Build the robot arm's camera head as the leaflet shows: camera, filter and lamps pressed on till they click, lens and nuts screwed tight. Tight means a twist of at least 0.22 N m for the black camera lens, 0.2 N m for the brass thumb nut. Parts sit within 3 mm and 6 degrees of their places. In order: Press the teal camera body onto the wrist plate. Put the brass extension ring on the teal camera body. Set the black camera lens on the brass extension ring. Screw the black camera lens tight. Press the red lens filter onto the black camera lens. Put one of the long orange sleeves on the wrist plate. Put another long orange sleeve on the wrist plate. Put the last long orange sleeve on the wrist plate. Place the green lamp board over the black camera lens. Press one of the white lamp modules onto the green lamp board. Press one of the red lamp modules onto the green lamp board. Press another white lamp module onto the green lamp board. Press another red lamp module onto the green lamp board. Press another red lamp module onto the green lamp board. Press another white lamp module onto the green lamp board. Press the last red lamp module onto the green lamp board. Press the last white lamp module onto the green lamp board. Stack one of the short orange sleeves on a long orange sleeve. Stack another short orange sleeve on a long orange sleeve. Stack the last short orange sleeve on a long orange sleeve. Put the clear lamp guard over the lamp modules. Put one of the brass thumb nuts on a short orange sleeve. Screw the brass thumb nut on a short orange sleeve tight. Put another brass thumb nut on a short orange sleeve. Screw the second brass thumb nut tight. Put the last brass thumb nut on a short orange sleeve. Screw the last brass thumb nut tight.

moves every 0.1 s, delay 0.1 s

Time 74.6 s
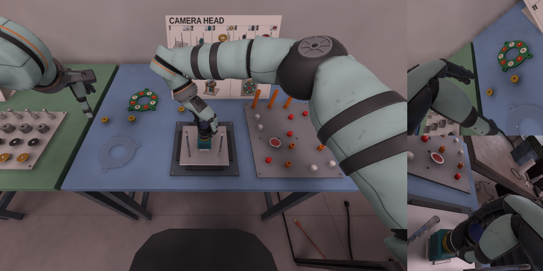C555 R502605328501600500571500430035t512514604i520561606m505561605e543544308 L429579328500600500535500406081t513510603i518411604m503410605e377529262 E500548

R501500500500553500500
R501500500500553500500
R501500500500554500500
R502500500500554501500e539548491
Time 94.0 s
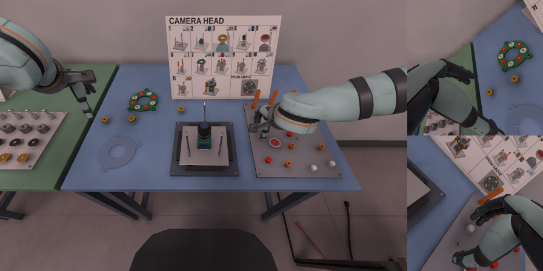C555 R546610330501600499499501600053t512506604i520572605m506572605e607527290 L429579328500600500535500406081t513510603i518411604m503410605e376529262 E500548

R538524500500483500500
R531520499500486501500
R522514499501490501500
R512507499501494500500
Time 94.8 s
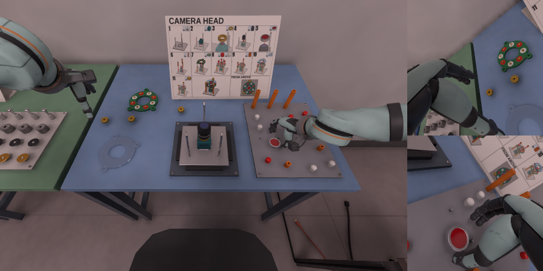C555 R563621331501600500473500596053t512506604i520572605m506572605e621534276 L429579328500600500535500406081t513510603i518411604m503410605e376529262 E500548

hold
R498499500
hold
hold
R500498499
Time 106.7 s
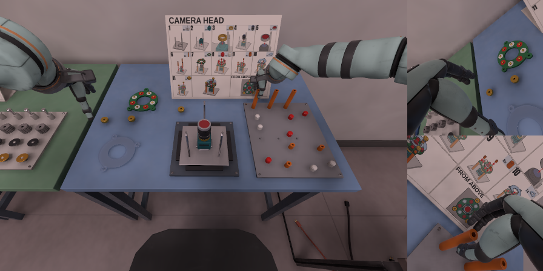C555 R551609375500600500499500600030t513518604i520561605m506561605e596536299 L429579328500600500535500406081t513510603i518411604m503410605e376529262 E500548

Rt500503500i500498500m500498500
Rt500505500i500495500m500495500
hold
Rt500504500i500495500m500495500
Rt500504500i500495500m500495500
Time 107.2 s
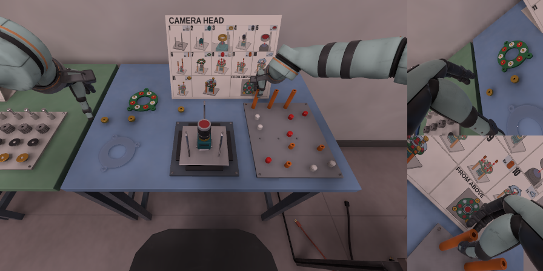C555 R551609375500600500499500600022t513522604i520556605m506557605e596536299 L429579328500600500535500406081t513510603i518411604m503410605e376529262 E500548

Ri500495500m500495500
Rt500503500i500495500m500495500
Rt500504500i500495500m500495500
Ri500495500m500495500
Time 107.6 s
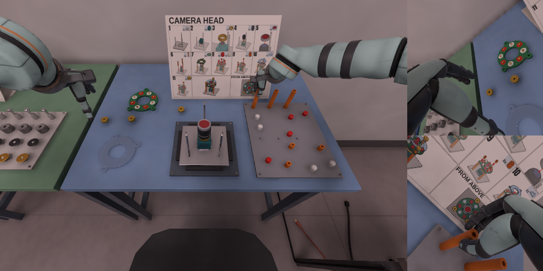C555 R551609375500600500499500600013t513525604i520551605m506551605e596536299 L429579328500600500535500406081t513510603i518411604m503410605e376529262 E500548

Rt500499500i500495500m500501500
Ri500494500m500501500
Rt500506499i500499499m500497499
Rt501511497i499498498m500494498
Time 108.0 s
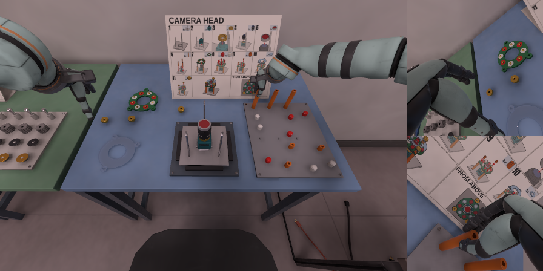C555 R551609375500600500499500600011t513524605i520546606m506551606e596536299 L429579328500600500535500406081t513510603i518411604m503410605e376529262 E500548

Rt500507499i499500499m500496499
Rt500506498i499498499m499496498
Rt500506498m499495498
Rt500507498
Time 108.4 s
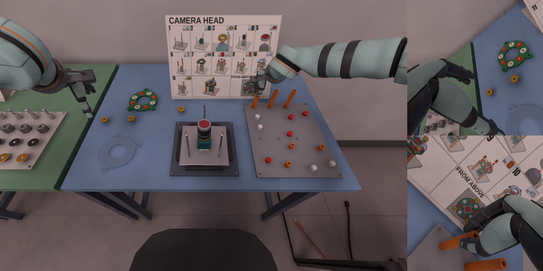C555 R551609375500600500499500600008t513527604i520546605m505550606e596536299 L429579328500600500535500406081t513510603i518411604m503410605e376529262 E500548

hold
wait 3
R500498498
hold
hold
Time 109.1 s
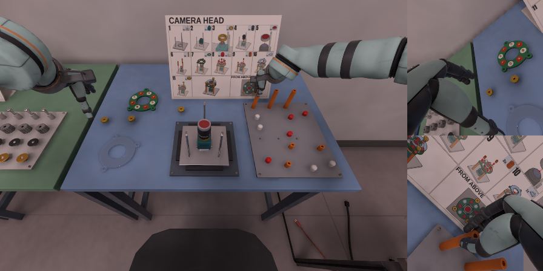C555 R551609375500600500499500600008t513527604i520546605m505550606e596536299 L429579328500600500535500406081t513510603i518411604m503410605e376529262 E500548

R500490498
R500482498
R500476499
R500471498
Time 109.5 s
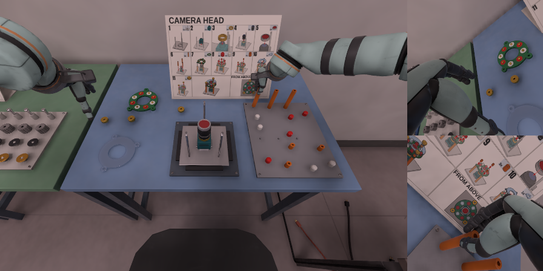C555 R551606374500600500499500600008t513527604i520546605m505550606e596533298 L429579328500600500535500406081t513510603i518411604m503410605e376529262 E500548

R495464495t499507498m500494497
R488459492
R476465485
R465475479t499508498
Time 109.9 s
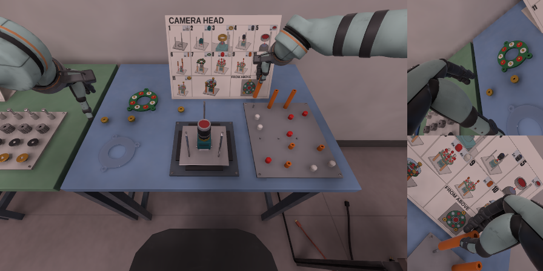C555 R548591373500600500499500600008t513527604i520546605m505550605e597526296 L429579328500600500535500406081t513510603i518411604m503410605e376529262 E500548

R460480477
R460481476m500494497
R460481476t499510497m499493497
R460481476
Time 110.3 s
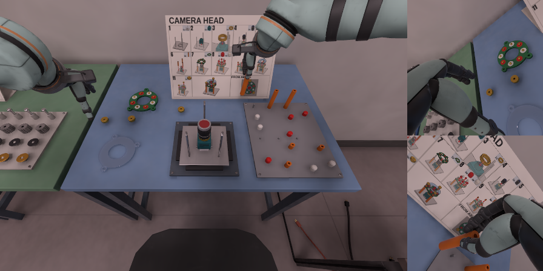C555 R532582363500600500499500600008t513527604i519546605m506550605e590518296 L429579328500600500535500406081t513510603i518411604m503410605e376529262 E500548

R461480476
R461480475
R460481475
R462483477
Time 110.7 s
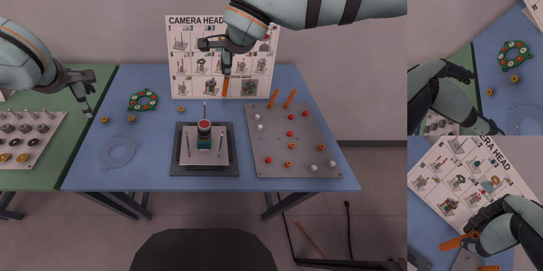C555 R514574353500600500500500600007t513528604i519545605m505550605e580511297 L429579328500600500535500406081t513510603i518411604m503410605e376529262 E500548

R472492483
R483501488
R493502494
hold
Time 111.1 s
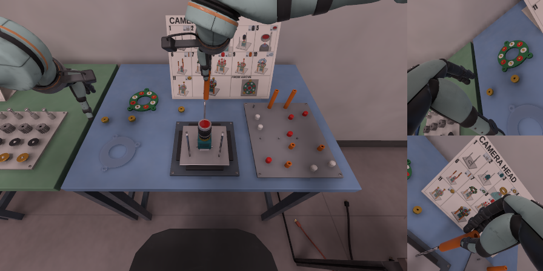C555 R501571345500600500500500600007t513528604i519545605m505550605e570508297 L429579328500600500535500406081t513510603i518411604m503410605e377529262 E500548

hold
hold
R502500499
R503502501
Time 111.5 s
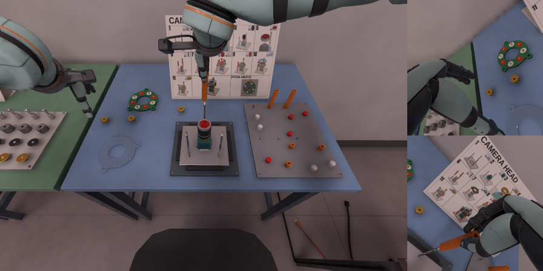C555 R500571345500600500499500600007t513528604i519545605m505550605e570508297 L429579328500600500535500406081t513510603i518411604m503410605e376529262 E500548

R503503501
R502504499
R501504499t498510497m500492496
R501503499
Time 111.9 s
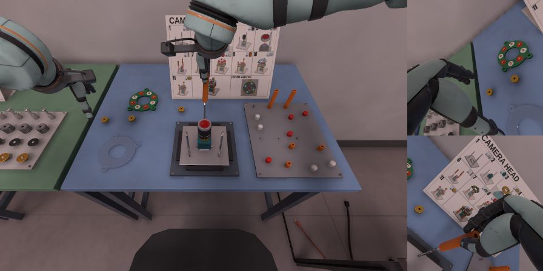C555 R501573346500600500499500600007t513528604i519545605m505550605e570509298 L429579328500600500535500406081t513510603i518411604m503410605e377529262 E500548

R501501498
hold
hold
hold
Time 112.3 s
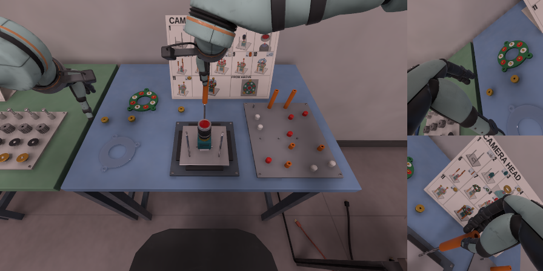C555 R501574346500600500499500600007t512528604i519545605m505550605e570509298 L429579328500600500535500406081t513510603i518411604m503410605e376529262 E500548

hold
hold
R502499499
hold
hold
R501498499
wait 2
R499501498501500498500
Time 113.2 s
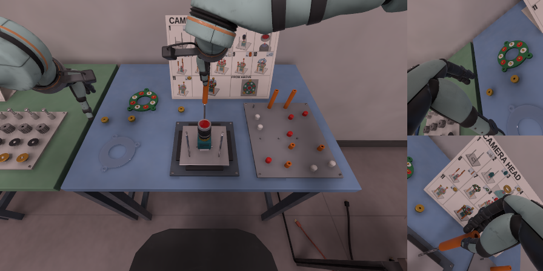C555 R501574346500600500499500600007t512528604i519545605m505550605e570509298 L429579328500600500535500406081t513510603i518411604m503410605e377529262 E500548

R498504498501500496500
R499506498
R501506498
R502503499
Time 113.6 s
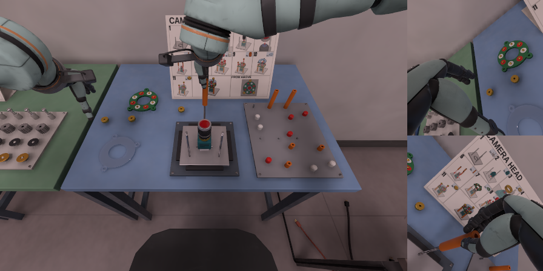C555 R501577345504600501499499600007t512528604i519545605m505550605e567509299 L429579328500600500535500406081t513510603i518411604m503410605e377529262 E500548

hold
hold
hold
R501499500
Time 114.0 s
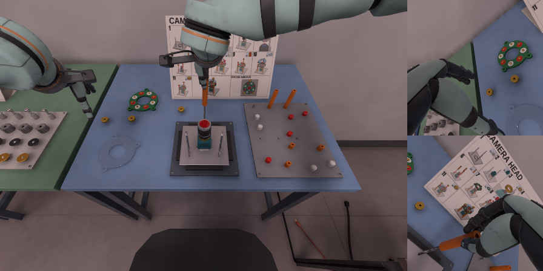C555 R501577346504600501499499600007t512528604i519545604m505550605e567510299 L429579328500600500535500406081t513510603i518411604m503410605e376529262 E500548

R501498500
R501498499
hold
R501499498t500510497m500491496
R501499497
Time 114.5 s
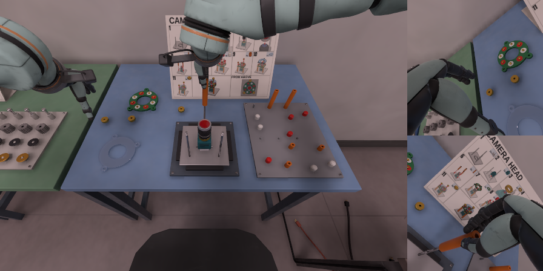C555 R500577346504600501499499600007t512528604i519545604m505550605e567510299 L429579328500600500535500406081t513510603i518411604m503410605e377529262 E500548

hold
R502499499
hold
R502499499
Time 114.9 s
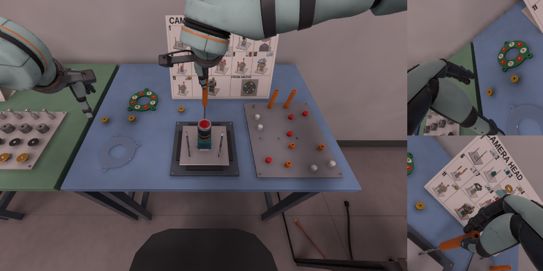C555 R501577345504600501499499600007t512528604i519545604m505550605e567510299 L429579328500600500535500406081t513510603i518411604m503410605e377529262 E500548

R502500500
hold
hold
R500498499
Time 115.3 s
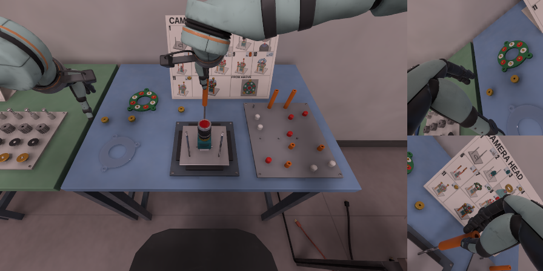C555 R501577346504600501499499600007t512528604i519545604m505550605e568510299 L429579328500600500535500406081t513510603i518411604m503410605e377529262 E500548

R500499499
R501500498
hold
hold
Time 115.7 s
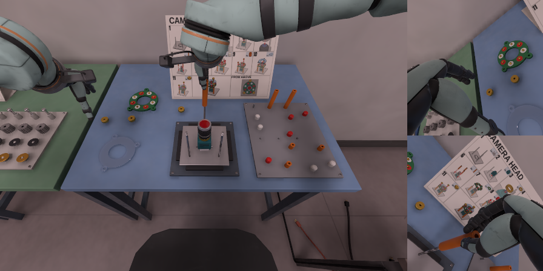C555 R501578345504600501499499600007t512528604i519545604m505550605e567510299 L429579328500600500535500406081t513510603i518411604m503410605e377529262 E500548

hold
R501509499
R501520499
R501527499
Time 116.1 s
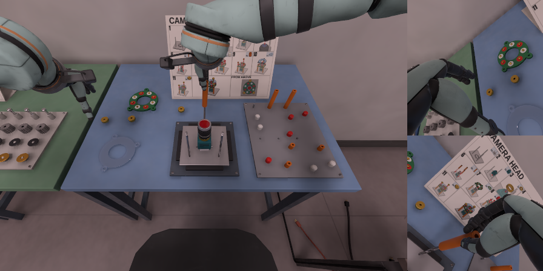C555 R501580346504600501499499600007t512528604i519545604m505550605e567511300 L429579328500600500535500406081t513510603i518411604m503410605e377529262 E500548

R501532498
R501533499
R501533499
R502532499
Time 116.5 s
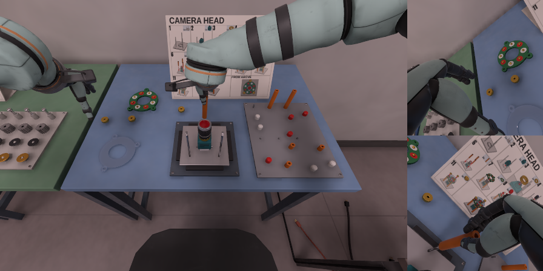C555 R501593345504600501499499600007t512528604i519545605m505550605e565518303 L429579328500600500535500406081t513510603i518411604m503410605e377529262 E500548

R502528499i501500500
R502519499t499511496i500499500
R502510499
R501504499
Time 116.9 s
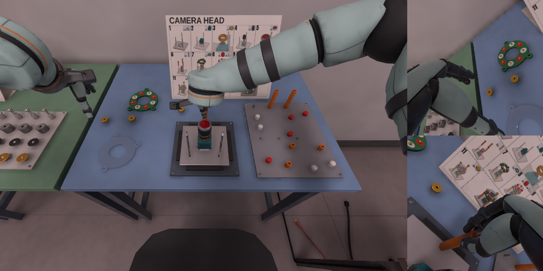C555 R501606345504600501499499600007t513527604i520545605m505549605e563525306 L429579328500600500535500406081t513510603i518411604m503410605e377529262 E500548

R501500499t499508497m500493497
Rt500503499i500500499m500498499
Rt500499500i500501500m500501500
Rt500499500i500502500m500501500
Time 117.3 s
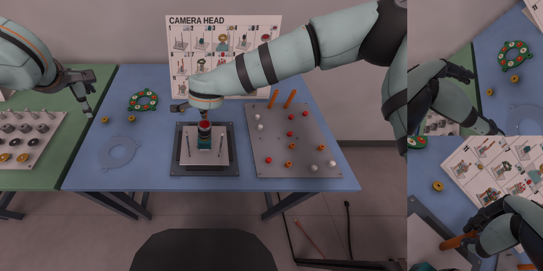C555 R501607345504600501499499600008t513527604i520545605m505550605e563526306 L429579328500600500535500406081t513510603i518411604m503410605e377529262 E500548

Rt500498500i500502500m500502500
Rt500498500i500503500m500502500
Rt500494500i500508500m500506500
Rt500494500i500510501m500506500
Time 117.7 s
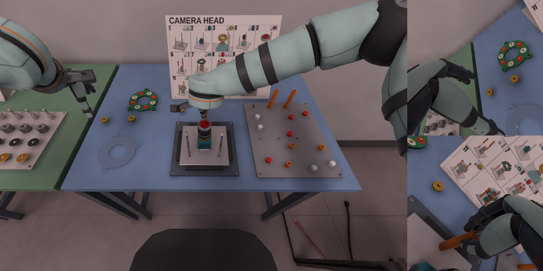C555 R501607345504600501499499600013t513524604i520548605m505552605e563526306 L429579328500600500535500406081t513510603i518411604m503410605e377529262 E500548

Rt500497500
hold
Ri500502500
hold
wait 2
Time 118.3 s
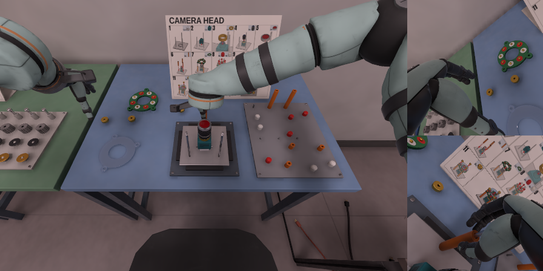C555 R501607345504600501499499600025t513521604i520558605m505558605e563526306 L429579328500600500535500406081t513510603i518411604m503410605e377529262 E500548

R501487499
R501474499
R502462498
R504453499t500497500i500503500m500503500
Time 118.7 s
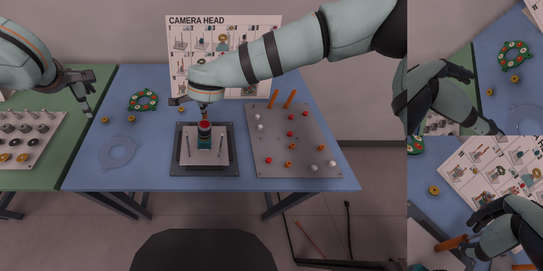C555 R501600345504600501499499600025t513521604i520558605m505558605e564523305 L429579328500600500535500406081t513510603i518411604m503410605e377529262 E500548

R512453503
R524461507500501500500i500502500
R537480512
R545498515500501501500
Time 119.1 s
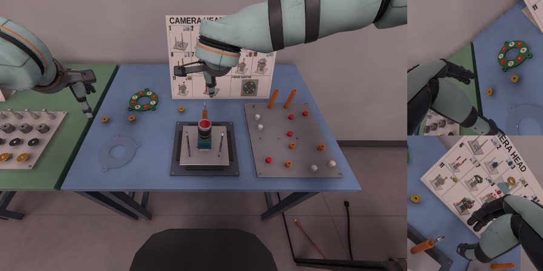C555 R508582348503600501500499600030t513518604i520561605m505561605e571512300 L429579328500600500535500406081t513510603i518411604m503410605e377529262 E500548

R548508516500502501500
R549511515
R548512515500501500500
R547512514500502500500
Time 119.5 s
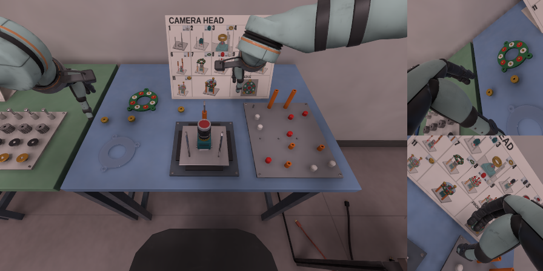C555 R528586355502600501502499600030t513518604i520561605m505561605e586515296 L429579328500600500535500406081t513510603i518411604m503410605e376529262 E500548

R547511514
R548511515500502501500
R548512515
R547512515
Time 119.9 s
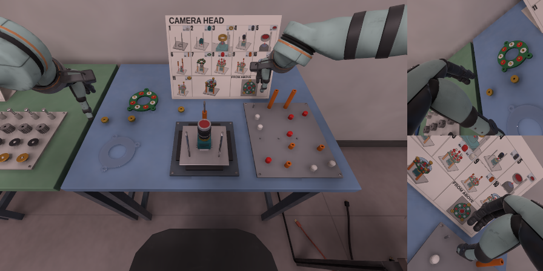C555 R549592363501600500504500600030t513518604i520561605m505561605e599520293 L429579328500600500535500406081t513510603i518411604m503410605e376529262 E500548

R547511515500501500500
R547511515500502501500
R546511515501502501500
R545511514501502500500
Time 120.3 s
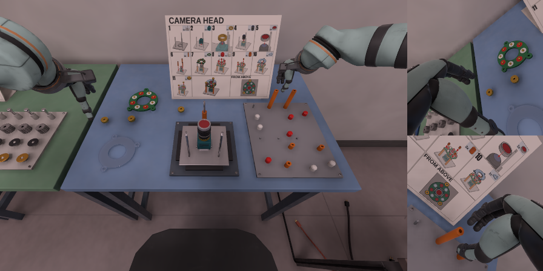C555 R570598370500600500506500600030t513518604i520561605m505561605e607526289 L429579328500600500535500406081t513510603i518411604m503410605e376529262 E500548

R537509511
R527505508
R514502504
hold
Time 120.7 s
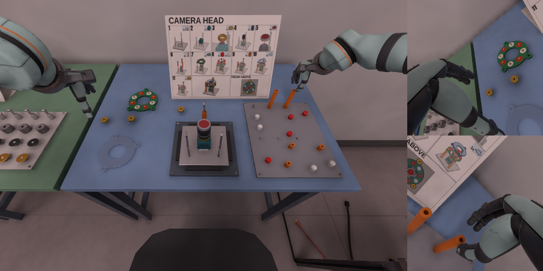C555 R584602375500600500507500600030t513518604i520561605m505561605e610531287 L429579328500600500535500406081t513510603i518411604m503410605e376529262 E500548

hold
hold
hold
hold
R499498499
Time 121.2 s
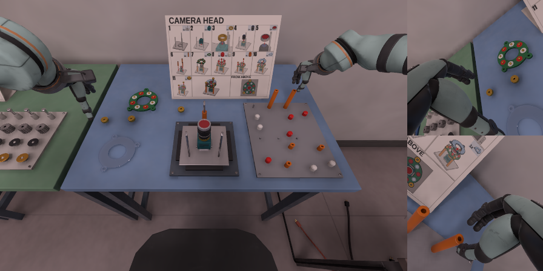C555 R584602375500600501508499600030t513518604i520561605m505561605e610531287 L429579328500600500535500406081t513510603i518411604m503410605e376529262 E500548

hold
hold
hold
R499507498
R498515498499501501500
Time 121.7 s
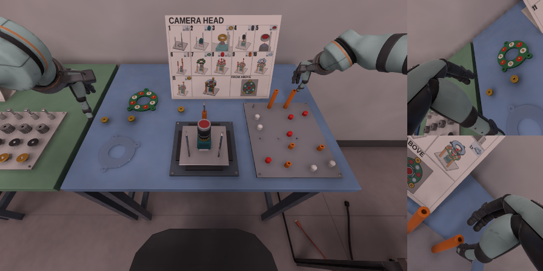C555 R584602375500600501507499600030t513518604i520561605m505561605e610531288 L429579328500600500535500406081t513510603i518411604m503410605e376529262 E500548

R499516499
R500513499500500500500
R500507498
hold
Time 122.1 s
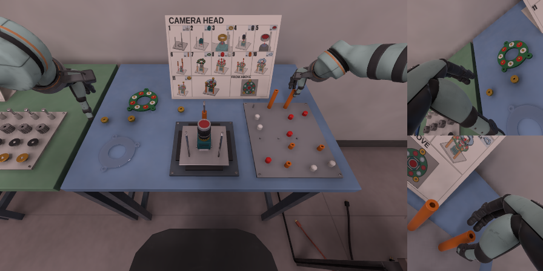C555 R584609375499600500508500600030t513518604i520561605m505561605e609535289 L429579328500600500535500406081t513510603i518411604m503410605e376529262 E500548

hold
hold
Rt500505500i500495500m500495500
hold
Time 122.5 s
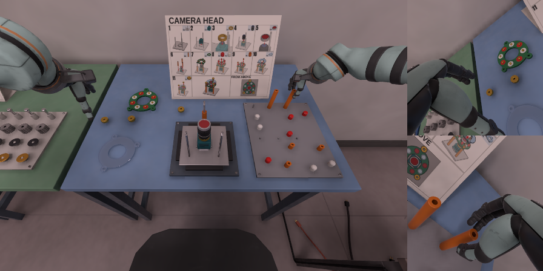C555 R584609375500600500508500600030t513518604i520560605m505561605e610535289 L429579328500600500535500406081t513510603i518411604m503410605e376529262 E500548

Ri500495500m500495500
Rt500504500i500494500m500495500
Ri500495500m500495500
Rt500503500i500494500m500495500
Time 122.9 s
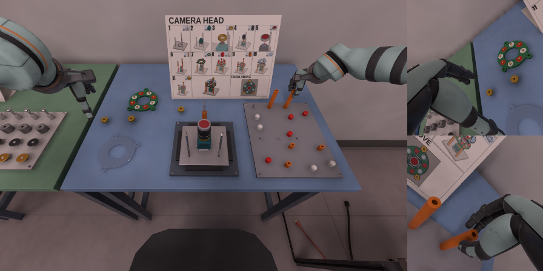C555 R584609375500600500508500600018t513523604i520553606m505554605e610535289 L429579328500600500535500406081t513510603i518411604m503410605e376529262 E500548

Rt500503500i500494500m500495500
Rt500503500i500494500m500495500
Ri500494500m500494500
Rt500501500i500498499m500499499
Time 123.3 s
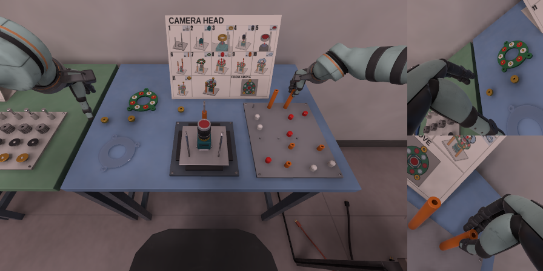C555 R584609375500600500508500600011t513525605i520547606m505549606e610535289 L429579328500600500535500406081t513510603i518411604m503410605e376529262 E500548

Rt500506498i499498498m500498498
Rt501511497i499497498m500497497
Rt501512496i499496498m500495497
hold
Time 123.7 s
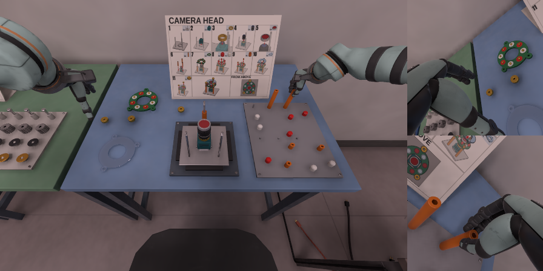C555 R584609375500600500508500600009t513526604i520546605m506549605e610535289 L429579328500600500535500406081t513510603i518411604m503410605e376529262 E500548

Ri499495498m499494498
hold
Rt500509498
hold
